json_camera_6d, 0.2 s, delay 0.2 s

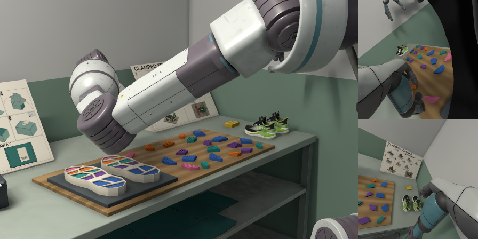R 388 -216 1726, 0 97 24, -31 -23 92, 119, tips 21 -14 152, 30 130 154, 6 130 155. L -162 33 1640, 0 97 25, -91 10 -40, 13, tips 24 -34 133, 26 -80 135, 8 -54 92. Base. Camera 539, 0 -97 -24
{"right": {"position": [0.388, -0.216, 1.726], "rotation": [-0.951, 0.071, -0.300, -0.308, -0.233, 0.922], "gripper": 0.119, "thumb": [0.021, -0.014, 0.152], "index": [0.030, 0.130, 0.154], "middle": [0.006, 0.130, 0.155]}, "left": {"position": [-0.162, 0.033, 1.640], "rotation": [0.416, 0.224, -0.881, -0.909, 0.102, -0.403], "gripper": 0.013, "thumb": [0.024, -0.034, 0.133], "index": [0.026, -0.080, 0.135], "middle": [0.008, -0.054, 0.092]}, "base": [0.000, 0.000, 0.000]}

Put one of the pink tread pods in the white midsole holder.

{"right": {"position": [0.388, -0.216, 1.726], "rotation": [-0.951, 0.070, -0.300, -0.308, -0.232, 0.923], "gripper": 0.119, "thumb": [0.021, -0.014, 0.152], "index": [0.030, 0.130, 0.154], "middle": [0.006, 0.130, 0.155]}, "left": {"position": [-0.166, 0.062, 1.642], "rotation": [0.141, 0.242, -0.960, -0.990, 0.034, -0.137], "gripper": 0.013, "thumb": [0.024, -0.035, 0.133], "index": [0.026, -0.082, 0.135], "middle": [0.009, -0.054, 0.093]}, "base": [0.000, 0.000, 0.000]}
